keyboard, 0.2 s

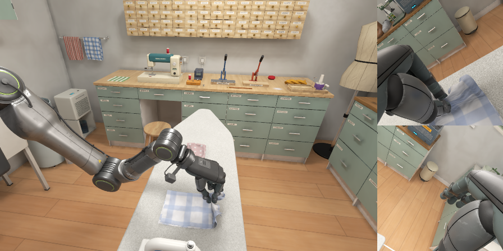R 51 -99 209, 0 100 0, 99 0 -14, 114, tips 18 -13 147, 25 124 148, 5 125 149, -15 125 145, -33 123 122. L 85 522 444, 14 99 -1, -99 14 5, 0, tips 18 -44 149, 20 -61 149, 8 -53 74, -12 -51 66, -26 -49 61. Camera 1469, 0 48 88, 100 -1 0

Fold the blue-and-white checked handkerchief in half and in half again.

L> a25 f1 w1 e1 l4
